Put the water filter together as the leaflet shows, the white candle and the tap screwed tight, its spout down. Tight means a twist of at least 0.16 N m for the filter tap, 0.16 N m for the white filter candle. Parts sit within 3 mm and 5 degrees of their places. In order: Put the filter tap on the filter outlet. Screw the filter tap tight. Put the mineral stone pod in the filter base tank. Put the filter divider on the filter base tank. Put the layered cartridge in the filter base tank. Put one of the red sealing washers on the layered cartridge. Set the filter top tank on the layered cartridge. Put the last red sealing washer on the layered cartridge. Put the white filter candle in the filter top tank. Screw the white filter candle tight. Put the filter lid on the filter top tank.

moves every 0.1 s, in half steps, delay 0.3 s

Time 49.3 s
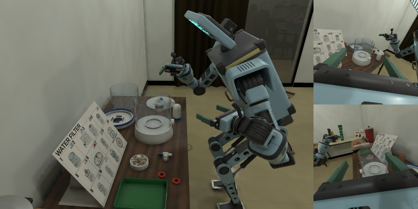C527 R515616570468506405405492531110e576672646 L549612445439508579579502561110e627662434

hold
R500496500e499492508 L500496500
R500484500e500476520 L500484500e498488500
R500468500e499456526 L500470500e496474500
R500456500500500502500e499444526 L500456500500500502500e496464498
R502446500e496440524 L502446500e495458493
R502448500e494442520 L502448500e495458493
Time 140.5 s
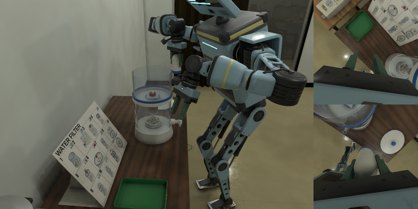C527 R525596563500600500432500573053e496553634 L516614442463591480452500588044e601572411

R461450458500490500500e505468467
R451462446500490500500e509462463 Le503494499
R442476436499490502500e503476454
R434492428499488502500e498496436
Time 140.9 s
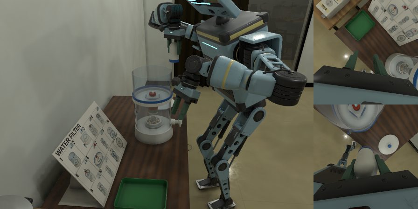C527 R521579557501600500426500567053e498544629 L516614442463591480452500588044e601573411

R428494421499488502500
R424502420500490500500
R426506421499490502500
R434520428499490502500e504512431
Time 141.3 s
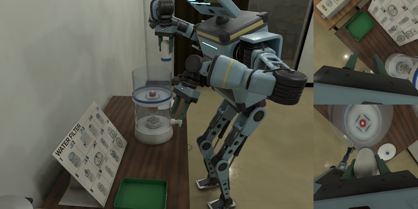C527 R510574545500600500421500562053e499539619 L516614442463591480452500588044e601572411

R447536440499492502500e505516446
R467564465e495532470
R486588488e486548498
R498598499e484550509
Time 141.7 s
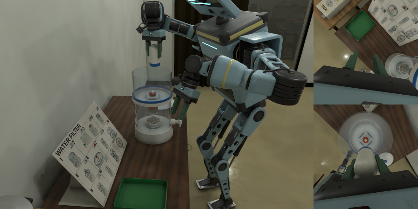C527 R493577527501600500416501555053e499541603 L516614442463591479452500588044e601572411

R502590501e487546512
R502574501e491538507
R500562500e493532506
R500534500
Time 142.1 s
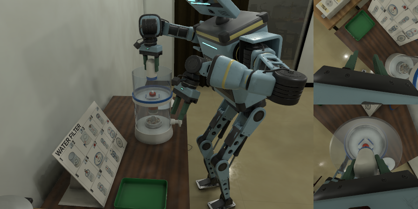C527 R490595524500600500416500554053e497550599 L516614442463591480452500588044e601572411

hold
R500498500
hold
R500500500
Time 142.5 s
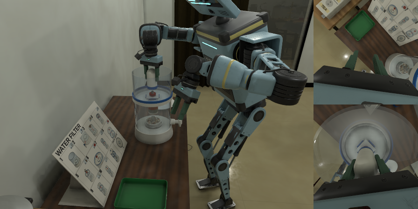C527 R490606524500600500416500554053e495557600 L516614442463591480452500588044e601572411

R500512500500498500500
R502522501
R501522503
R500516500
R500514500
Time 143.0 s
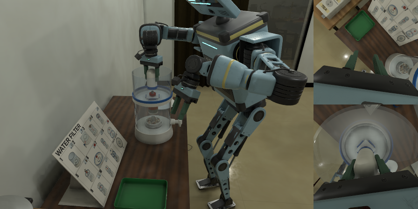C527 R490606524500600500416500554053e495557601 L516614442463591480452500588044e601572411

R500512500
hold
hold
hold
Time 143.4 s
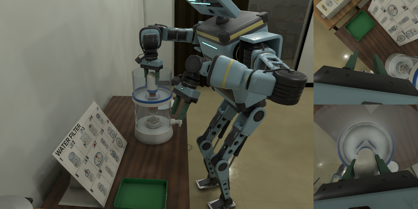C527 R490611524500600500416500554053e495560601 L516614442463591480452500588044e601572411

R500502500500516500500
R500502500500538500500
R500502500502566501500e502490501
R500502500502592501500
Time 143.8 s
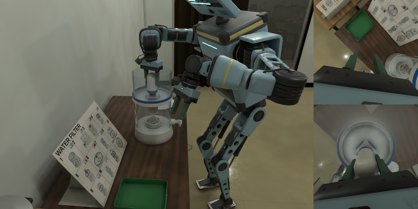C527 R490612524500600500416501554053e494560601 L516614442463591480452500588044e601572411

R500502500502604501500
R500502500502604501500e502490501
R500502500502604501500
R500502500502606501500
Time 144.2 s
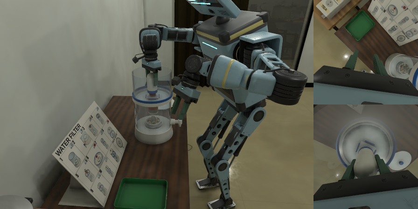C527 R490612524501600500448501586053e495559601 L516614442463591480452500588044e601572411

R500502500502606501500e502490501
R500502500502606501500
R500502500502606501500
R500502500502606501500e503486497
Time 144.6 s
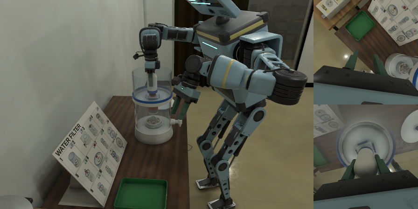C527 R490612524500600499524501597053e495558601 L516614442463591480452500588044e601572411

R500502500502604501500
R500502500502604501500
R500502500502606501500e503488497
R500500500502606501500
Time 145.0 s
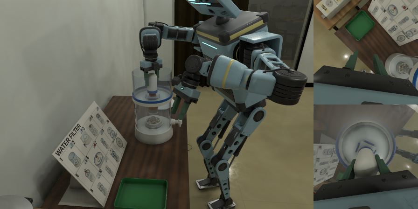C527 R490612524500600499586500551053e495555601 L516614442463591480452500588044e601572411

R500500500502606501500
R499500502502606501500e503486497
R499500502500606500500
R500500500500606500500e504484495
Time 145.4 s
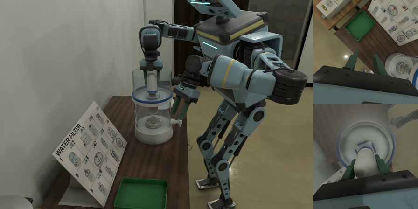C527 R490612524500600499599500485053e496553601 L516614442463591480452500588044e601572411

R498500499500606500500
R497500501500606500500e505482498
R497500501500606500500
R499500502500606500500e505482498
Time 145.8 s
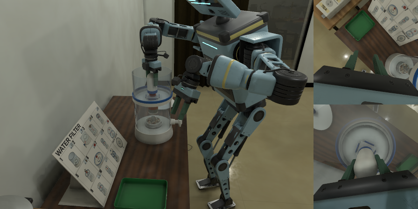C527 R490612524500600499551500414053e496550601 L516614442463591480452500588044e601572411

R500500500500604500500
R500500500500604500500e506482496
R500500500500606500500
R499500502500600500500e507480492
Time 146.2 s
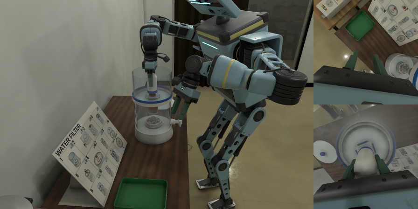C527 R490612524500600500475500403053e497547600 L516614442463591480452500588044e601572411

R499498502500562500500
R499498502500522500500
hold
R500498500
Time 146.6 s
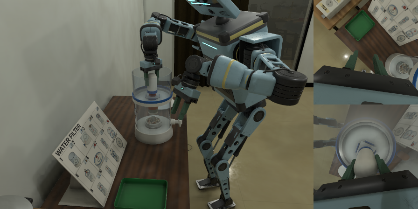C527 R490612524500600500420500440053e499543600 L516614442463591480452500588044e601572411

R500500500500500500512
hold
hold
hold
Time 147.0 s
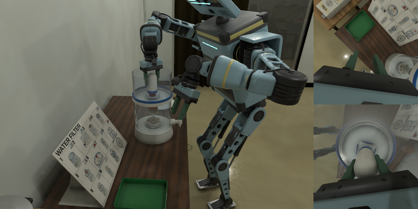C527 R490612524500600500410500456053e499542599 L516614442463591480452500588044e601572411

R500500500500496500500
R500500500500484500500
R500500500500464500500
R500502500500432500500
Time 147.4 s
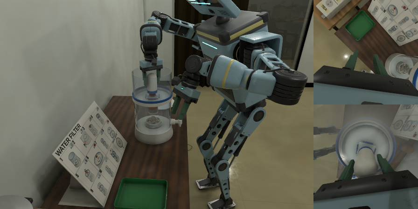C527 R490612524500600500410500456065e499542599 L516614442463591480452500588044e601572411

R500502500500404500500e494516504
R500500500500392500500
R502500501500390500500
R502500501501390498500e496514500
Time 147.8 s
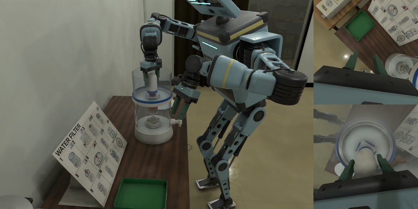C527 R490612524500600500433500426065e498544600 L516614442463591480452500588044e601572411

R500500500502390501500
R499500497500388500500
R501500498501388498500e496516499
R500500500500390500500
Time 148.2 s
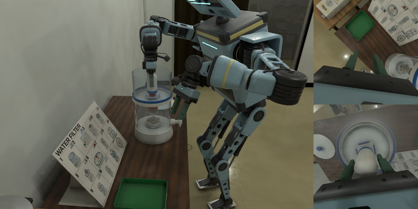C527 R490612524500600500508500400065e497548601 L516614442463591480452500588044e601572411

R500500500500390500500
R500502500500390500500e497512501
R500500500500390500500
R500500500500388500500
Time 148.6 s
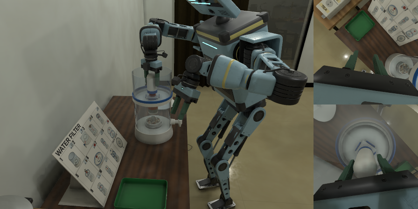C527 R490612524500600500572500431065e496551601 L516614442463591480452500588044e601572411

R500502500501388498500e497512501
R500500500500390500500
R500498500500390500500
R500498500500388500500e499508497
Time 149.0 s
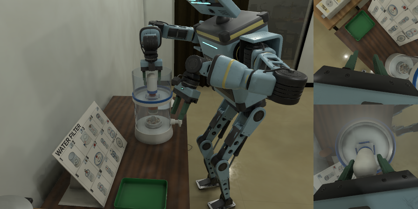C527 R490612524500600500599500517065e495555601 L516614442463591480452500588044e601572411

R500500500500388500500
R500502500500390500500
R500502500500390500500e498508499
R500500500500390500500
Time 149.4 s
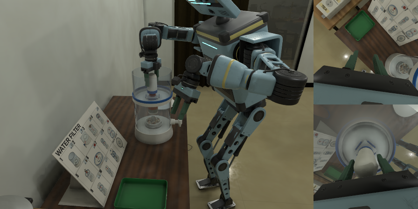C527 R490612524500600500554500584065e495557601 L516614442463591480452500588044e601572411

R500500500500388500500
R500500500500388500500e500506500
R500500500500390500500
R500500500500390500500
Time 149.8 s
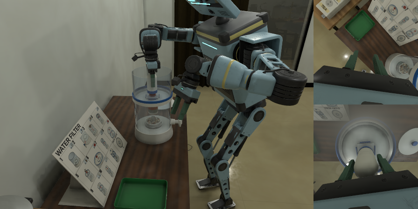C527 R490612524500600500475500597065e495559601 L516614442463591480452500588044e601572411

R500502500501396498500e499506502
R500500500500434500500
R500498500500476500500
hold
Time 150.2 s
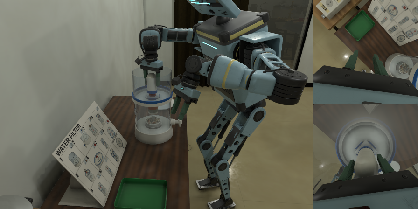C527 R490612524500600500412500548065e494561601 L516614442463591480452500588044e601572411

R500500500500500500460
R501502498500502500460
R501500498500502500460
R502500501500500500490
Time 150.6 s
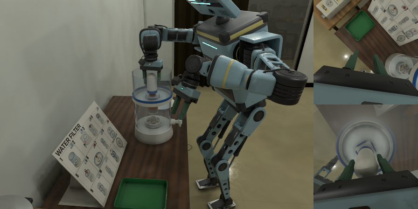C527 R490612524500600500404500530065e494561601 L516614442463591480452500588044e601572411

R502500501500502500490
R502502501500516500490
R502504501500536500500
R501504498500564500500
R503504499500590500500e501494498
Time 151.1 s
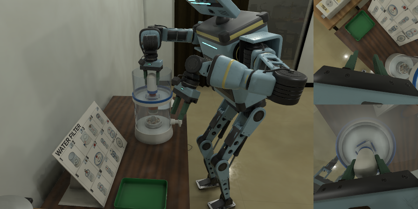C527 R490612524500600500405500531053e494561601 L516614442463591480452500588044e601572411

R502504501500602500500
R502504501500606500500
R502504501499606502500e501492498
R503504499499606502500
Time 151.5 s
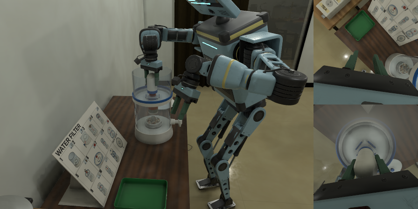C527 R490612524500600500427500569053e495560601 L516614442463591480452500588044e601572411

R501504498500606500500e501490496
R500504500500604500500
R503504499501604503500
R501504498502606501500e503490499
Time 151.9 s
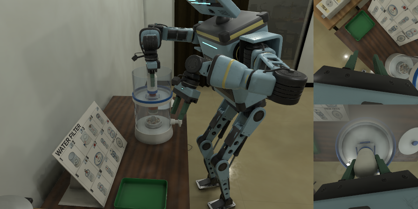C527 R490612524500600500496500600053e495559601 L516614442463591480452500588044e601572411

R500504500502606501500
R500504500502606501500
R500502500502604501500e503486499
R500502500502604501500
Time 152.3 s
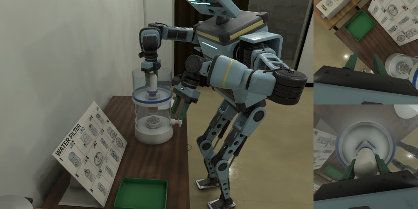C527 R490612524501600499567500574053e495557601 L516614442463591480452500588044e601572411

R501502498502606501500
R500502500502606501500e504484495
R500502500502604501500
R500502500502604501500
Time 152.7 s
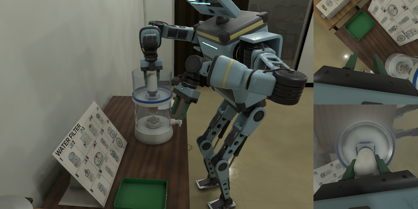C527 R490612524500600499600500506053e495555602 L516614442463591480452500588044e601572411

R500502500502604501500e503488497
R500502500502604501500
R500502500502604501500e505484493
R500502500502604501500
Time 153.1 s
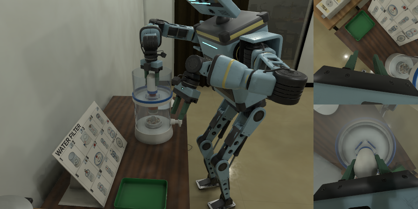C527 R490612524500600499575499434053e496552601 L516614442463591480452500588044e601572411

R500502500503604499500
R500502500501604498500e507480494
R500502500500604500500
R500502500500604500500
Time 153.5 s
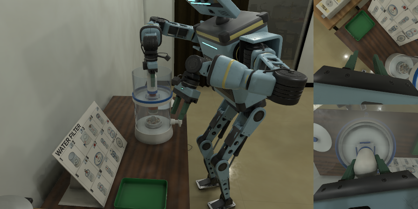C527 R490612524500600499507499400053e497549601 L516614442463591480452500588044e601572411

R500500500500604500500
R499500502500598500500e507482494
R499500502500562500500
R499500502500522500500
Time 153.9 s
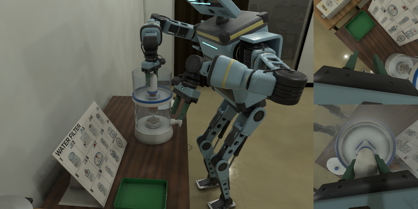C527 R490613524500600500435499424053e498545600 L516614442463591480452500588044e601572411

hold
hold
R500500500500500500512
hold
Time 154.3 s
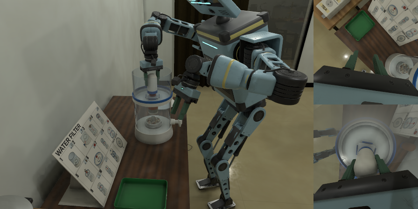C527 R490613524500600500408500461053e499543599 L516614442463591480452500588044e601572411

hold
hold
R500500500500498500500
R500500500500484500500
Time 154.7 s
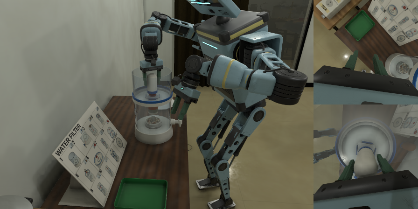C527 R490613524500600500408500462065e499543599 L516614442463591480452500588044e601572411

R500500500500464500500
R500500500500436500500
R500500500501410498500e495514502
R500502500501398498500
R500500500500396500500
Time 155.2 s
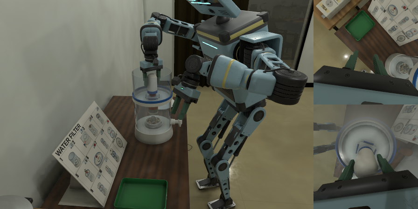C527 R490613524500600500417500445065e498544600 L516614442463591480452500588044e601572411

R500498500500396500500e496514505
R500502500500396500500
R501502498500396500500
R500502500501396498500e497510501
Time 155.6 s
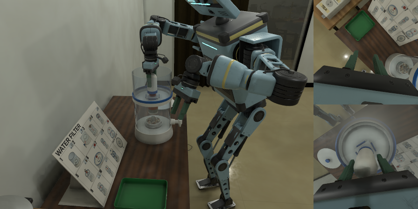C527 R490612524500600500477500403065e497548601 L516614442463591480452500588044e601572411

R500500500500396500500
R501498498500396500500
R500500500500396500500
R500500500500396500500e498510499
